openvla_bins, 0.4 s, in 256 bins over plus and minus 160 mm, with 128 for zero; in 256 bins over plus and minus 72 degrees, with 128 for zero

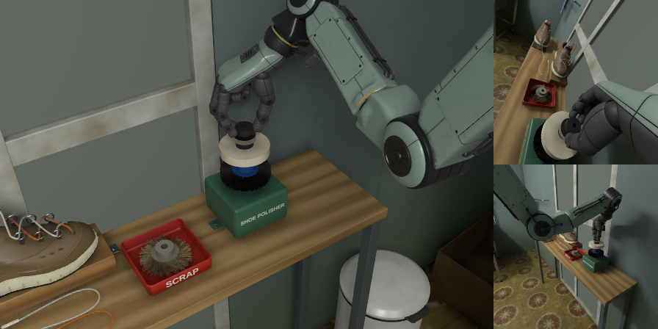R -5 -76 1090, 2 79 61, -100 6 -4, 27, tips 19 32 148, 31 79 150, 8 78 149, -13 48 76. Camera 827, -2 -79 -61

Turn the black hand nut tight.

128 128 128 130 175 165 27 129 134 126 128 125 127 128 126 127 128 129 124
